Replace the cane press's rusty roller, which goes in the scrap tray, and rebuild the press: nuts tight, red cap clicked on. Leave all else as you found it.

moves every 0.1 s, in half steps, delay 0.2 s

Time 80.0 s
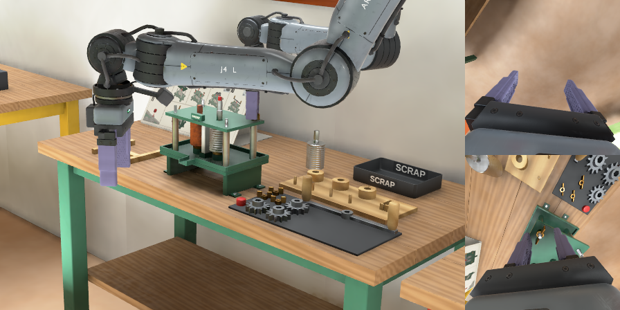C517 R514622731500600500490500400046e577566666 L451611575500600500492500400094e538558549

R491500461
R514500458
R543502468
R564502484
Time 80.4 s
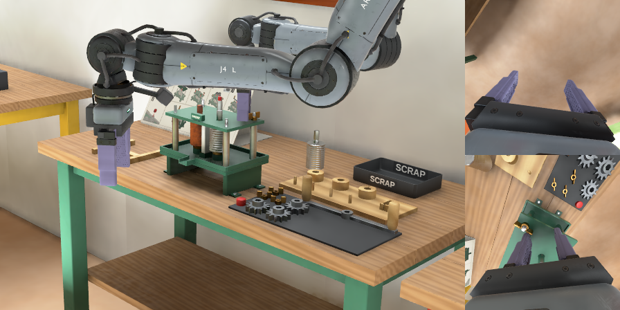C517 R510622725500600501490501400047e577566665 L451611576500600500492500400094e538558549

R561502508
R539502528
R507498540
R486498542
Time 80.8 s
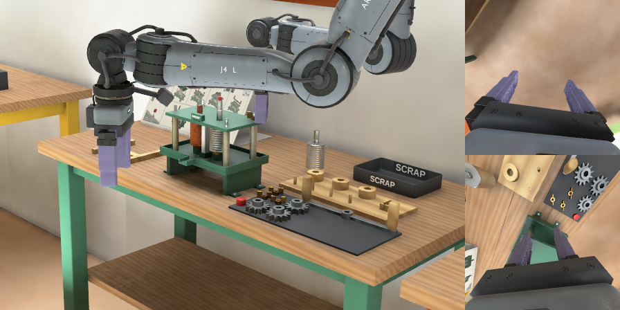C517 R521622722500600500490500400046e583566658 L452611575500600500492500400094e538558549

R459498533
R435496515
R439496492
R463500471
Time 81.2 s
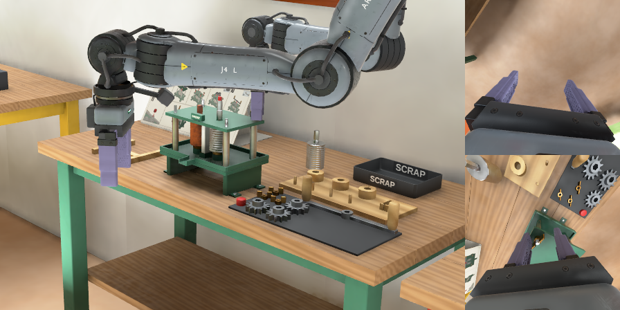C517 R517622730500600500490500401046e578566663 L452611576500600500492500400094e538558549

R494502462
R515500460
R543502468
R564502484
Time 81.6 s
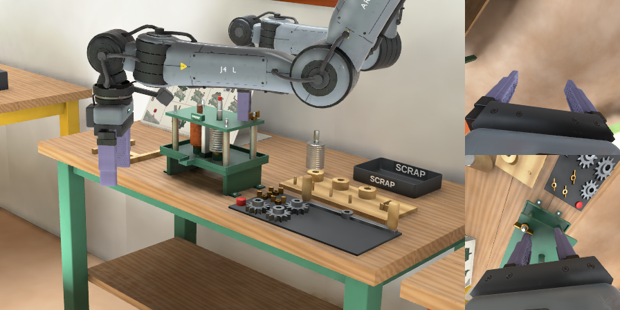C517 R510621725500600501490501401047e577566665 L451611576500600500492500400094e538558549

R562502506
R539500528
R507498540
R486498542
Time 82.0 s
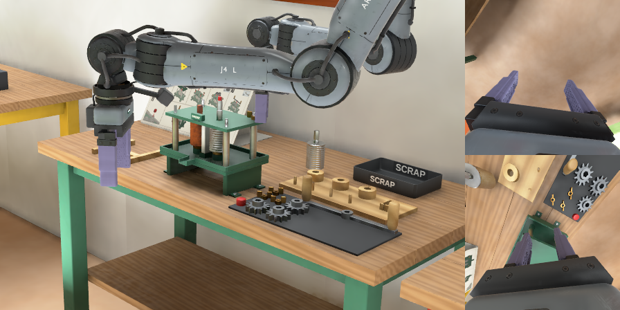C517 R522622723500600500490500400046e583566658 L452611575500600500492500400094e538558549

R458498531
R433498515
R438498494
R463498471
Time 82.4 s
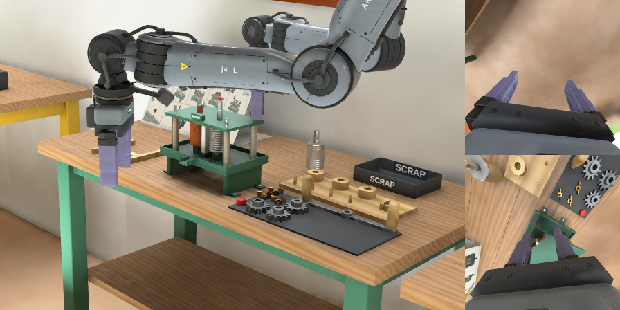C517 R517622730500600500490500401046e578566663 L452611576500600500492500400094e538558549

R493500460
R515500460
R544502470
R565502485
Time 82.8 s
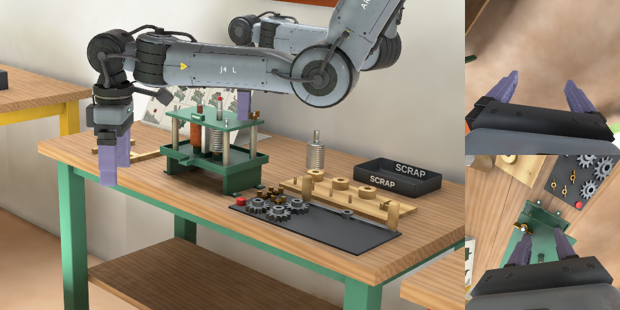C517 R510621725500600501490501400046e577566665 L451611576500600500492500400094e538558549

R561502508
R539500528
R506498538
R485498540
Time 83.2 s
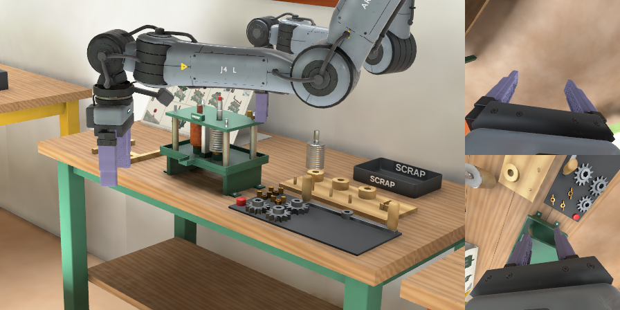C517 R522621723500600500490500400046e583566658 L452611575500600500492500400094e538558549

R459498533
R434498517
R437498492
R463498471
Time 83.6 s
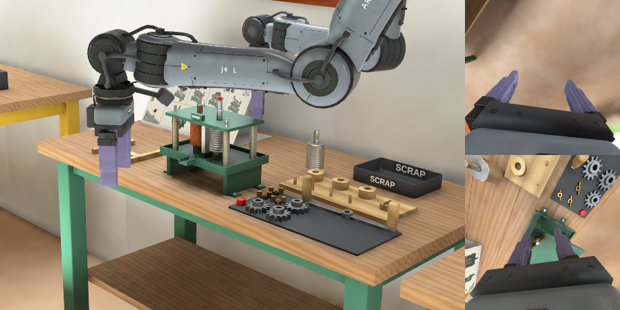C517 R517621730500600500490500401046e579566663 L452611576500600500492500400094e538558549

R493500460
R515500460
R542500469
R564502484
